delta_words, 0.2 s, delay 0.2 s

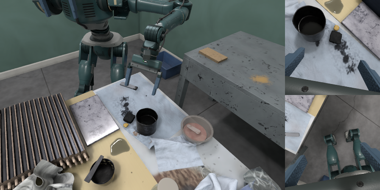R -325 200 662, 0 100 0, -98 0 19, 110. L -11 415 462, -26 85 -45, -91 -5 42, 110. Camera 532, 0 70 71, 100 0 0

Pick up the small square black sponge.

R right 0 L left 17 down 9 near 14 tipnear 4 cw 3 tipright 1
